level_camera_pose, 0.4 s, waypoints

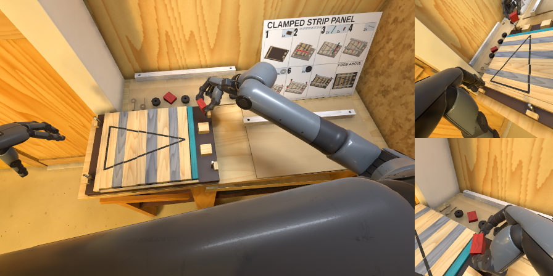R -10 552 412, -52 81 -28, -34 11 93, 18, tips 17 22 123, 25 68 125, 6 45 63, -14 43 56. L -443 487 201, 0 100 1, -44 1 -90, 96, tips 17 13 122, 29 -106 123, 6 -107 125, -18 -107 121. Base. Head -12 63. Camera 678, 0 89 45, 100 0 0
R497638353448581472466511593018t500500500i500500500m500500500r500500500 L389622300500600501456501410096t500500500i500500500m500500500r500500500 B500500500 E500500

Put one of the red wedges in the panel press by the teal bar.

R493645342427567490500515599003t503518496i499482495m500500501 E499499
